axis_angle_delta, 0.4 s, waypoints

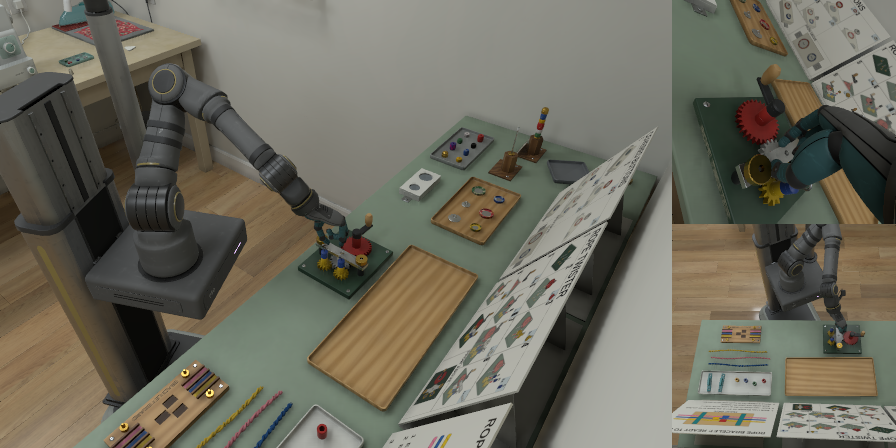R 430 90 65, 1 0 -100, 100 9 1, 7, tips 10 31 101, 13 63 105, 6 37 62. Base. Camera 629 -723 826, -17 74 -65, 97 23 0

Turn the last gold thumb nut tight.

position: -2.2 1.0 0.1; rotation: 0.13 0.71 0.70 0.2; gripper: 2.7; thumb: 0.0 -2.1 0.3; index: 0.0 0.0 0.0; middle: 0.0 0.0 0.0
base: 0.0 0.0 0.0
